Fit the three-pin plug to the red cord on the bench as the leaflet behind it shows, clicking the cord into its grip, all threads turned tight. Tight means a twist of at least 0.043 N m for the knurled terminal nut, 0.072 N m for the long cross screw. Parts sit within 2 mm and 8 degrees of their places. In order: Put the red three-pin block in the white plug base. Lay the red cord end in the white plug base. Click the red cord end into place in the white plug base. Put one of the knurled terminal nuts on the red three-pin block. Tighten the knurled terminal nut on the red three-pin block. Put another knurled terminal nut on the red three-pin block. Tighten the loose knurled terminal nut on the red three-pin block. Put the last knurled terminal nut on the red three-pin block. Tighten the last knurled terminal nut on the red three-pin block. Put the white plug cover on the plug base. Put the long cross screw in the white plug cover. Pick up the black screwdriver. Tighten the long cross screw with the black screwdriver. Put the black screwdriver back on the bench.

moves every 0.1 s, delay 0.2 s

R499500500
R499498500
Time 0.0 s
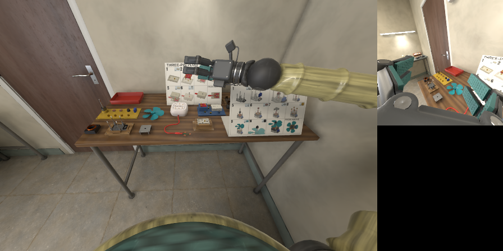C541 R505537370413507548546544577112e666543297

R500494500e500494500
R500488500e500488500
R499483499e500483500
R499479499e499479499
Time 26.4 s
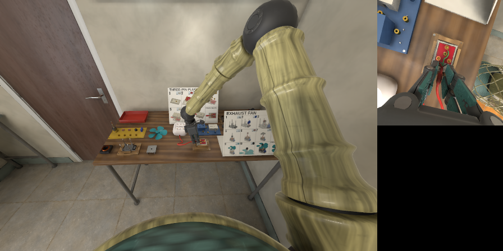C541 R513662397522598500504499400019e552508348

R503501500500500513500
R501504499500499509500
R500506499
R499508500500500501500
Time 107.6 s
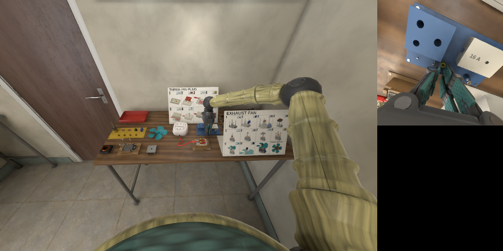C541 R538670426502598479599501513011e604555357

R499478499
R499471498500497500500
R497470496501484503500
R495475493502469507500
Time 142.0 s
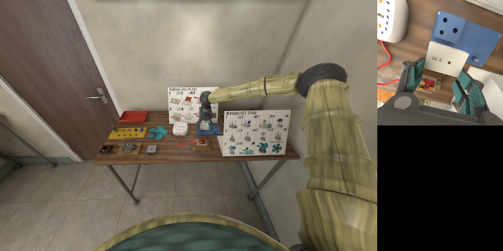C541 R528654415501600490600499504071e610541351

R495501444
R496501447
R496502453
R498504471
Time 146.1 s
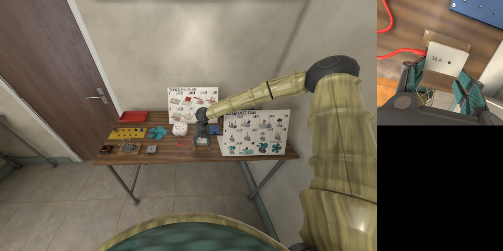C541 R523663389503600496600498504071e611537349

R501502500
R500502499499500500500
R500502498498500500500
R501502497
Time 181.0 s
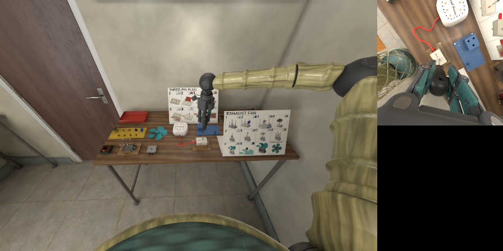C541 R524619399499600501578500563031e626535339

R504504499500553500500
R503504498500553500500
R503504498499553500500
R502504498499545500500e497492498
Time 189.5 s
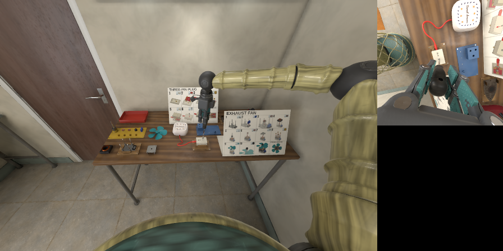C541 R524617399499600500539500592031e627538340

R498499497499448500500
R499499496499448500500e504511501
R501499497500448500500e504511501
R501500498500448500500
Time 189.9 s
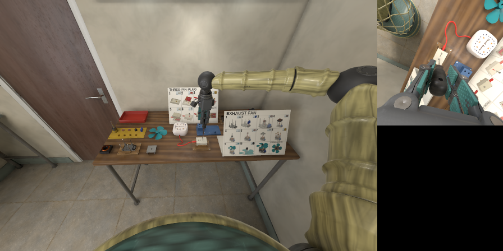C541 R523617397500600500459500591031e628543341

R501499498500448500500
R502499498500447499500
R502499499500447499500e504510500
R502500500500448500500
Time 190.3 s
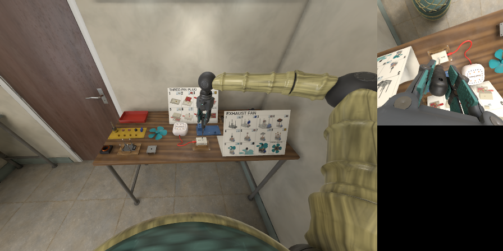C541 R523617396500600500411500546031e629546341

R502500501500448500500
R503499501500447499500
R502499501500452499500
R501499502500462500500
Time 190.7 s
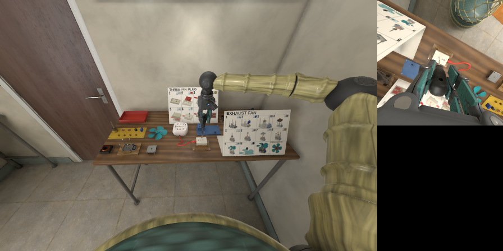C541 R524617396500600500405500470031e630549340

R500499502500475500500e501506501
R500500501500488500500
hold
hold
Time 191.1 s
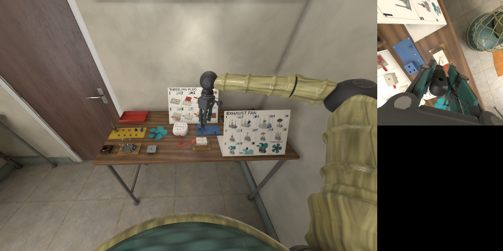C541 R525617397500600500436500423031e631551341

hold
R500499499
hold
hold
hold
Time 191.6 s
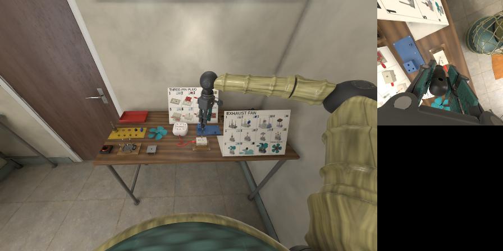C541 R525617397500600500438500421031e631552341

R500500499
R502501497
R503502496
R503503496
R502504497
R500505499
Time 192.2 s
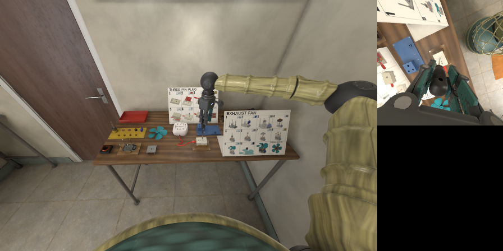C541 R526617396500600500438500421031e632552340

R499505500
R499504500
hold
hold
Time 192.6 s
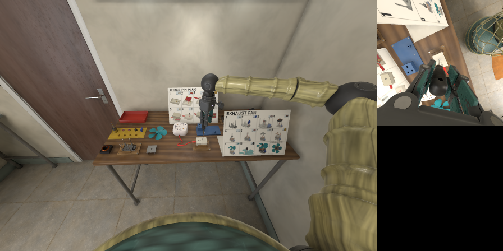C541 R527619396500600500438500421031e633553340

hold
R499504499500517500500
R498504498500535500500
R497504499500546500500
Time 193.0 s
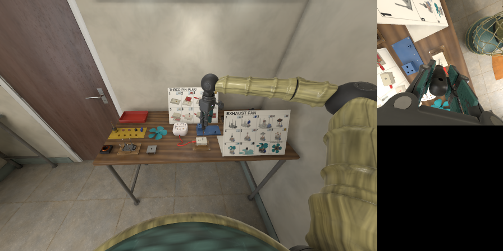C541 R527619396500600500436500423031e633553340

R496504500499550500500e496496502
R496504500500551501500e496498502
R496504500500551501500e497497501
R497504501500552501500e497496501
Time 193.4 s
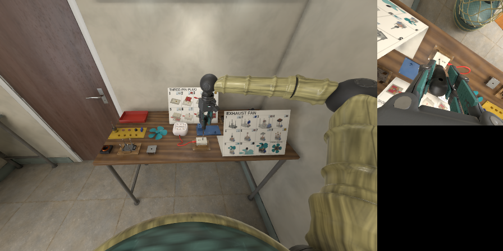C541 R525619395501600500402500480031e632550340

R497504502500552501500e497495501
R497504502500553500500e496493501
R497504503500554500500e496494501
R498504503500554500500e496494501
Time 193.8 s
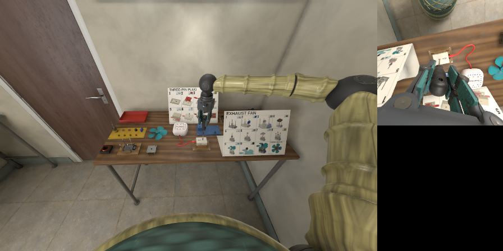C541 R524619396500600500415500553031e630548341

R498504504500554500500e496493501
R499504504500554500500e497493500
R500504504500554500500e497494500
R501504504501555500500
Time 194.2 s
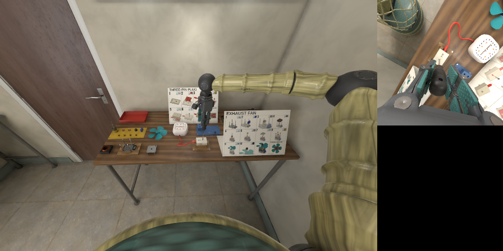C541 R523619397500600500478500597031e628545341

R502504503501554500500
R502504503501546500500
R502504502500536500500
R501504501500522500500
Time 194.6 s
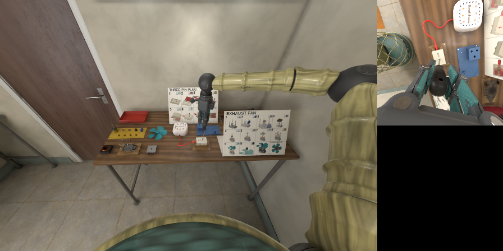C541 R524619399500600500553500585031e627541341

hold
hold
R500500500500496500500
R499496500500490500500
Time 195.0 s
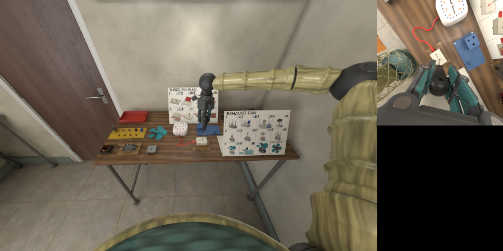C541 R524619399499600500573500569031e627539340

R499494500500481499500
R498495498500472499500e500505502
R497497497500464500500e502509502
R497499498500459500500
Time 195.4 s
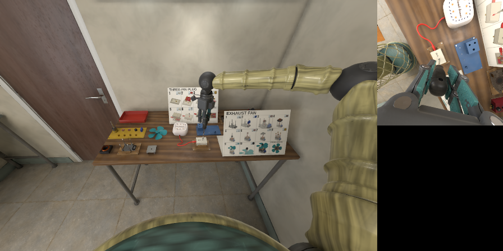C541 R524618399500600500557500582031e627539340

R498500498500454500500
R498500497499450500500
R498499496499448500500
R499499497500447500500e503510501
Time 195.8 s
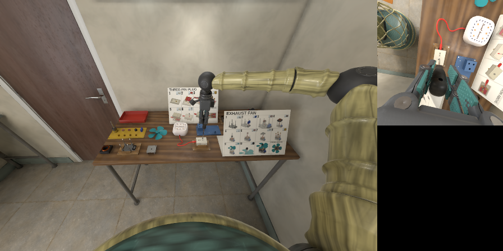C541 R523618398500600500497500600031e627542340

R501499497500447500500
R502499498500448500500
R501499498500448499500
R501500498500448499500e503510501
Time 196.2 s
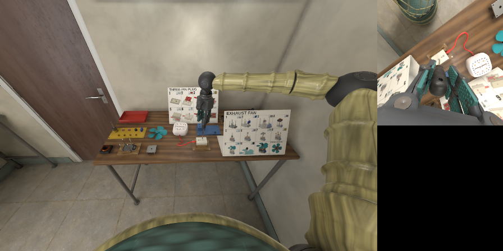C541 R523617397499600499428500569031e629545341

R501500499500447500500
R502500500500447500500
R503499501500448499500
R502499501500448499500
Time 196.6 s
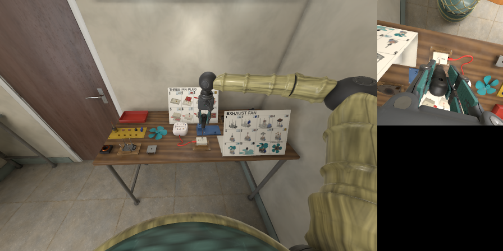C541 R524617396500600500400500498031e630549341

R501499502500452500500e502509501
R501499502500462500500
R501500501500475500500
R500499500500488500500
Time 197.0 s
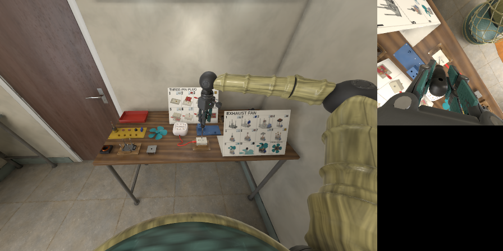C541 R525617397500600500426500432031e631552341

hold
hold
R500500500500500500500
hold
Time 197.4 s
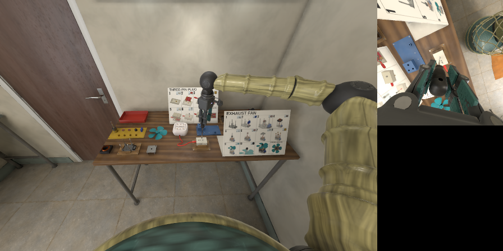C541 R525617397500600500438500421031e631553341

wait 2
R500500499
R502501498
R503502497
R503503497
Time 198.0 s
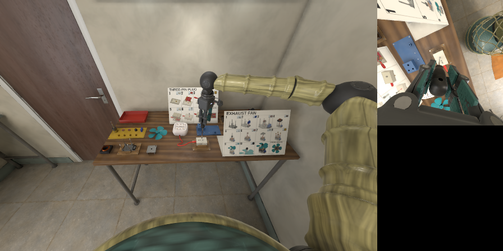C541 R525617397500600500438500421031e631553341

R502504498
R500504499
R499504499
R499503500
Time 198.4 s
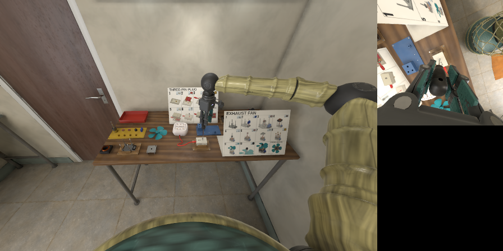C541 R527619396500600500438500421031e633554340

hold
hold
R499503499500518500500
R497503499500538500500
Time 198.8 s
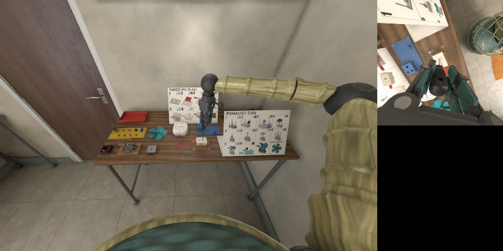C541 R527619396500600500438500421031e633554340

R496503499501548500500e498498501
R496503499501551500500
R497503500501552501500
R497503501501553501500
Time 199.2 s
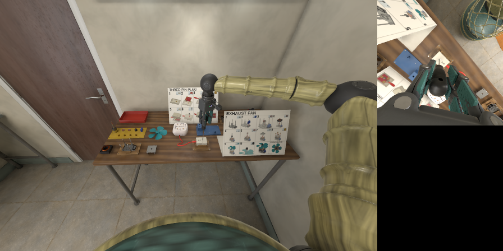C541 R526619396501600500410500456031e632552341

R497503501500553500500
R496503502500553500500e497496501
R497503502501553500500e497497501
R498503503501553500500
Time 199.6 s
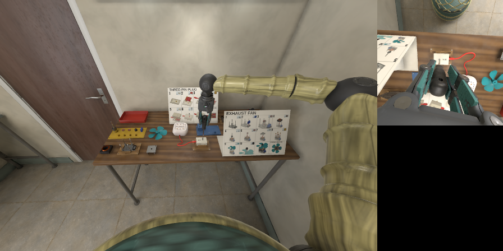C541 R524619396500600499405500530031e630549341

R499503504501552501500
R499503504501552500500
R499503504501553500500
R500503504501553500500e498495500
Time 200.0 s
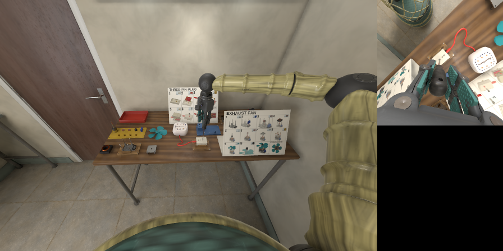C541 R524619397500600499453500588031e629546341

R501503504501553500500
R502503503501553500500
R503503502501553500500
R503503502501553500500
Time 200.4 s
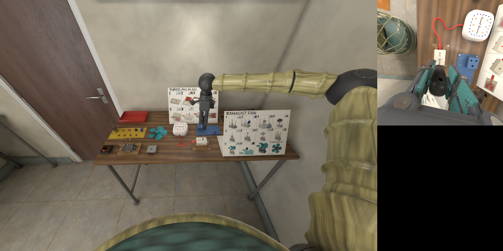C541 R524619398500600499528501596031e628543341

R503502502501552499500e499493498
R503502501500552499500
R503502501500553499500
R503502500500553499500
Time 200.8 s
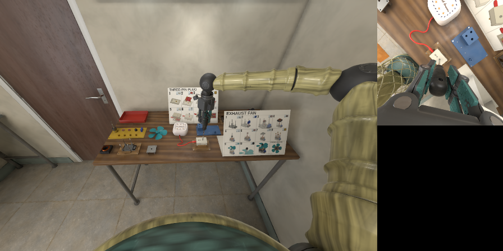C541 R525620399499600500587501550031e627539340

R503502498501552499500
R503502498501552499500e499491497
R503503498500553499500
R503503498500553500500
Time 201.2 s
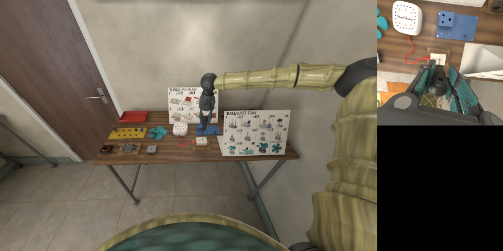C541 R526619399499600500597501475031e627534338

R502503498500545500500
R501503498500535499500
R500503499500522499500
hold
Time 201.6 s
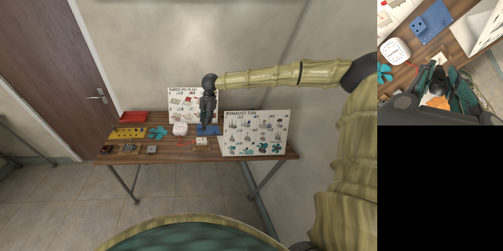C541 R527620398499600501556501417031e626530337

hold
R500501501500494500500
R500498502500488500500
R500490505500490499500
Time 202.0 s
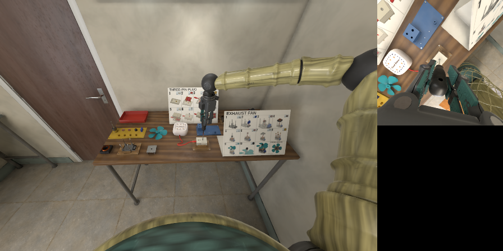C541 R527620398500600501540501408031e625529336

R501483512
R502486528500505498500e488499508
R503493545500511497500
R504498555500514497500
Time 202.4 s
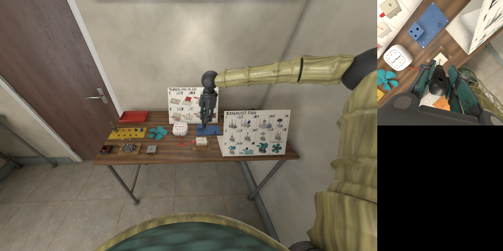C541 R527616400500600500551500414031e625528336

R507499556500514497500
R514499552501515495500
R523500547501516493500
R534502538501515491500
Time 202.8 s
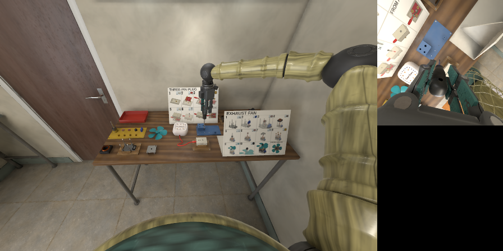C541 R530614421504600498534497406031e614529343

R544505527501513490500
R552507515501511489500e506503498
R556507506501510489500
R557508501501509489500
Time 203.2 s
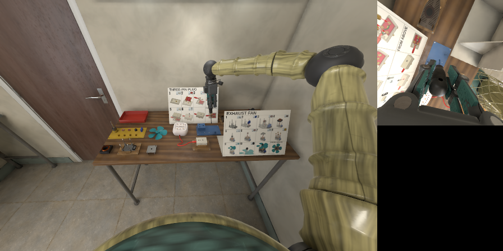C541 R543616438515599496513494401031e607530347

R556507499501509489500
R555507499501508488500
R556507499501508488500
R556507499501508488500
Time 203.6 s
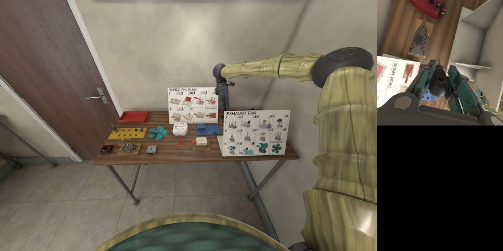C541 R567619440530595494498495400031e612531345

R554509499502508489500
R543514500502506491500
R531520499501504493500
R516522499
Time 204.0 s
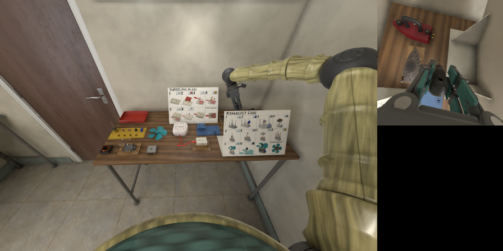C541 R590622440544589492486498401031e616531343

R505521500501501498500
R501520500
R499520499500500500500
R495520500500500501500
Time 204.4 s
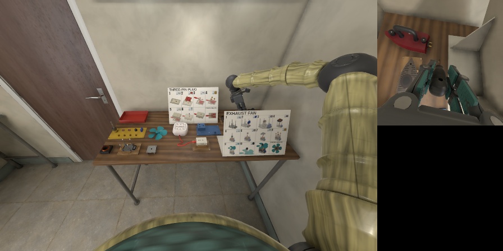C541 R599631440549587491482500402031e617535344

R490520502501500503500
R481523504501500505500
R474525505501500507500
R473531505502500509500
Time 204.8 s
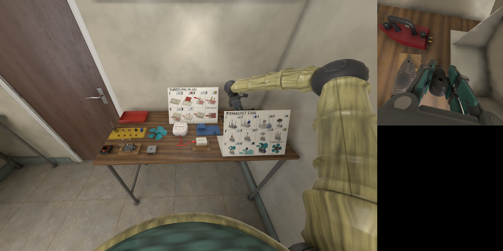C541 R596641441547588491481500402031e615540348

R476533504502500510500
R480534503502500510500
R483533503502499509500e505523503
R487530502502499508500
